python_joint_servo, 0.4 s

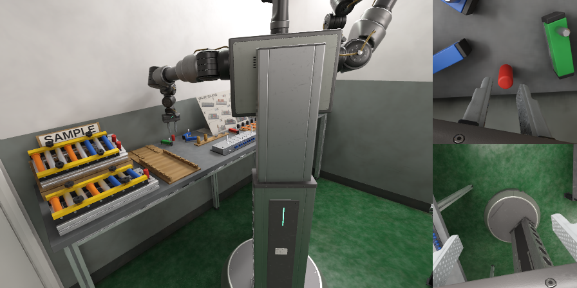R joints 170 33 -146 144 -44 37 -138, 318 -283 423, 0 0 -100, -62 -78 0, 110. L joints 79 56 -103 57 -63 3 124, 545 607 75, 9 5 -99, -51 86 0, 31. Torso joints 807. Base. Camera -823 146 525, 92 11 -38, 9 -99 -7
right.servo_j([2.961, 0.583, -2.556, 2.508, -0.764, 0.651, -2.415])
right.gripper.move(0.110)
left.servo_j([1.386, 0.980, -1.805, 1.000, -1.097, 0.058, 2.171])
left.gripper.move(0.031)
torso.move(0.807)
base.move(0.000, 0.000, 0.000)

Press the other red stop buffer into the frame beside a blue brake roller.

right.servo_j([2.962, 0.583, -2.556, 2.509, -0.764, 0.651, -2.414])
left.servo_j([1.297, 0.906, -1.812, 0.840, -1.018, 0.113, 2.115])
